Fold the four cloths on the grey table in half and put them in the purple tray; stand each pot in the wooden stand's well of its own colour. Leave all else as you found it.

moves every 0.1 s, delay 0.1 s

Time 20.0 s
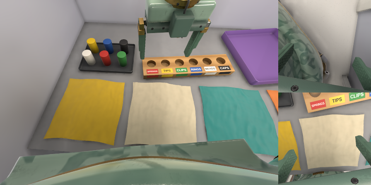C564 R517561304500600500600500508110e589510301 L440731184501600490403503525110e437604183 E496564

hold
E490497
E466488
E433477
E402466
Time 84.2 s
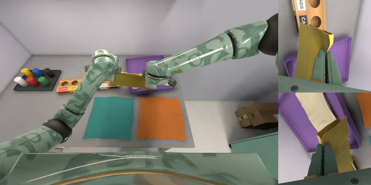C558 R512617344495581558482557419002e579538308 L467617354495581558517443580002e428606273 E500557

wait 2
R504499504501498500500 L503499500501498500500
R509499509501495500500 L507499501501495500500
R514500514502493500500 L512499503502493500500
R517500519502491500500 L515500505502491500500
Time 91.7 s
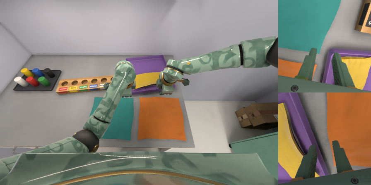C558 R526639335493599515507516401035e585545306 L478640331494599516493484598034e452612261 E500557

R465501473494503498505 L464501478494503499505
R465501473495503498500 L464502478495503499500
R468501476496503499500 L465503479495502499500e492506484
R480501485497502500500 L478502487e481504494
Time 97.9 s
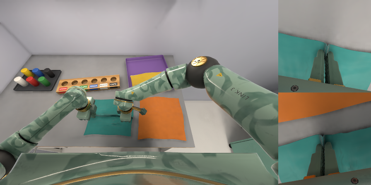C558 R484658305500600500494500400003e546565305 L435659308501600501505499600004e394602247 E500557

hold
hold
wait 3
R501498501 L500498500e502501498
R501494501 L500493500
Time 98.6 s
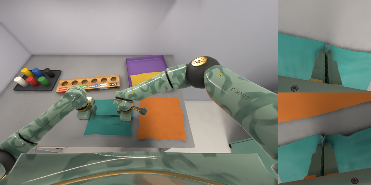C558 R484658305500600500495500400002e546565305 L435659307500600501505499600002e394602247 E500557

R500489501501500500500 L500488500
R500484500 L499484501501500500500
R500481501501500500500 L499481501501500500500
R500478502501500500500 L500478501501500500500
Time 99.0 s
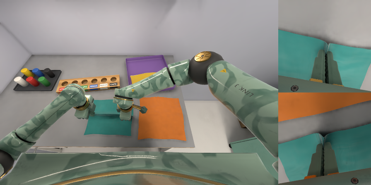C558 R484652305499600501495501400002e547561307 L434653308500600502505498600002e392601248 E500557

R501475502502500500500 L500475502502500500500
R502472503503500500500 L501472504503500500500
R504468507504500499500 L504468506504500500500e496493511
R508466511505499499500 L508465509505499500500
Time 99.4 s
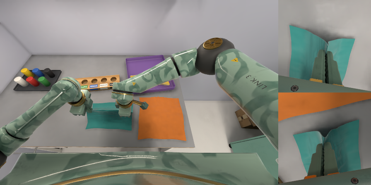C558 R485639307500600506495506400002e550551309 L435640310501600506505494600002e389597251 E500557

R511466514506499500500 L511466512506499500500
R514470517506499500500 L513470514506499500500
R515476519506499499500 L515476516506499499500
R516483520506499499500 L516482518506499499500
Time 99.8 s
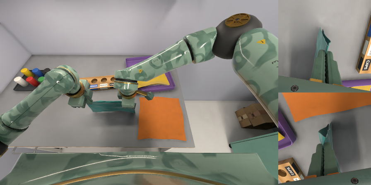C558 R491626315500599515497515401002e556540310 L441627316501599515503485599002e390594260 E500557

R518486522507499499500 L517486521507498500500e516505518
R520487525507498499500 L518488523507498500500e520506518
R521489528507498499500 L520489525507499500500e521505519
R522490531507499500500 L522489527507498500500e523504520
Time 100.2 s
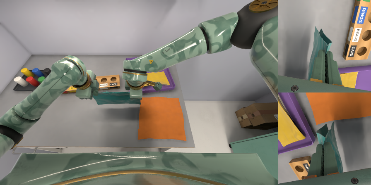C558 R499621326500597525499525403002e563534310 L449621326501597525501475597002e397595269 E500557

R524491532507499500500 L523490528507498500500e526504519
R525492533507498500500 L523491530508498500500
R524493533507498499500 L523493530508498500500
R524494533508498499500 L523494530508498501500
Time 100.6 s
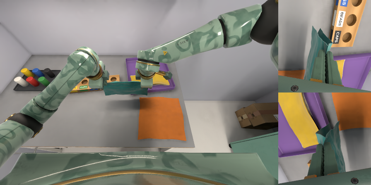C558 R509617340499594535502535406002e572531309 L459618339500594535497465594002e409597277 E500557

R524496533508498500500 L522496530508498501500
R523498532507498500500 L522497529508498500500
R522500531507498500500 L521498528508498500500
R522500531508497500500 L520499527509497500500
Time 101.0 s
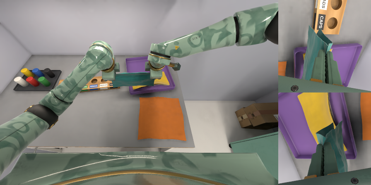C558 R519616355497589545505545411002e579532308 L469617352498589545495455589002e420596284 E500557

R521500531508497500500 L520500527509497501500
R521499531508498500500 L519500527508497501500
R521500531508498500500 L519500527508497501500
R520500530508497501500 L518499525509497501500
